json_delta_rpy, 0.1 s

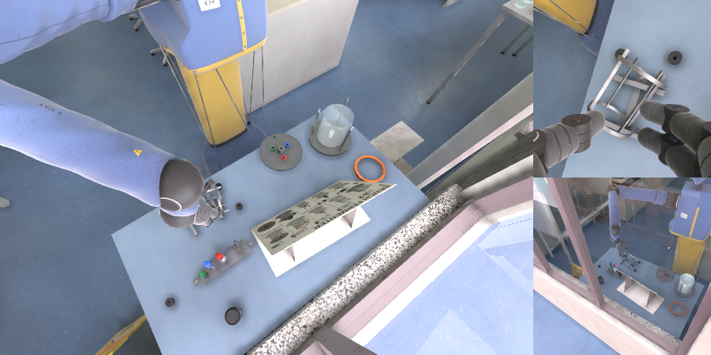R 639 -406 200, -38 10 -92, 90 26 -34, 34, tips 0 -29 176, 15 27 178, -15 28 178. Base. Camera 962 -373 922, -35 24 -90, 55 83 0

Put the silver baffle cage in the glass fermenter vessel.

{"arm": {"position": {"x": 2.2, "y": 2.6, "z": -11.1}, "rotation": {"roll": -1.7, "pitch": 2.9, "yaw": -4.1}, "grip": 0.19}}
